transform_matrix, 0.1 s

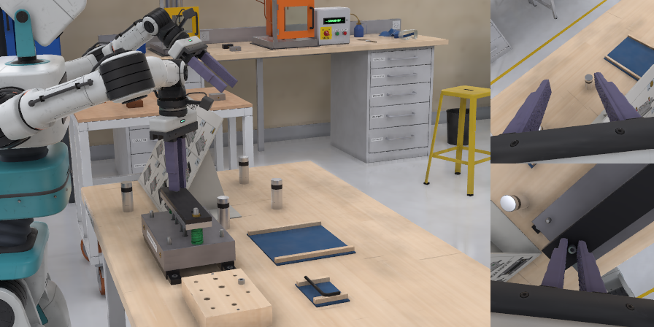R 393 -117 145, 1 0 -100, -61 -79 0, 17. L 556 192 322, 67 -37 -64, -48 -88 0, 72. Base. Camera 307 -1744 636, 14 95 -27, 99 -16 -3
right matrix: 0.792 -0.610 0.005 0.393 -0.610 -0.792 0.001 -0.117 0.004 -0.004 -1.000 0.145; gripper: 0.017
left matrix: 0.562 -0.479 0.674 0.556 -0.305 -0.878 -0.369 0.192 0.769 0.002 -0.640 0.322; gripper: 0.072
base: 0.000 0.000 0.000

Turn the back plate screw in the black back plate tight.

right matrix: 0.974 -0.227 0.004 0.394 -0.227 -0.974 0.003 -0.115 0.004 -0.004 -1.000 0.145; gripper: 0.000
left matrix: 0.562 -0.480 0.674 0.556 -0.305 -0.877 -0.370 0.192 0.769 0.002 -0.639 0.322
